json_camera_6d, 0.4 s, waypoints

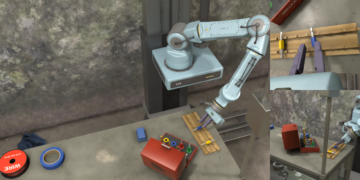R 329 155 1551, -61 73 31, -39 -62 69, 21. Camera 1250, -7 -72 -69
{"arm": {"position": [0.329, 0.155, 1.551], "rotation": [-0.694, -0.294, -0.657, -0.388, -0.616, 0.685], "gripper": 0.021}}

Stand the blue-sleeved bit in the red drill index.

{"arm": {"position": [0.324, 0.160, 1.558], "rotation": [-0.693, -0.279, -0.665, -0.411, -0.605, 0.682], "gripper": 0.021}}
